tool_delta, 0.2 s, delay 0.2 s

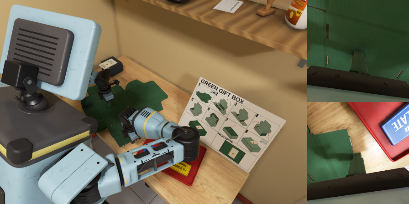R -109 890 563, 0 100 0, 54 0 -84, 0. L -272 887 822, 0 100 1, 54 1 -84, 0. Base. Camera 902, 0 72 69, 100 0 0

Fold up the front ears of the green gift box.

R501491481491499500501 L499503509499500500501 B500500500
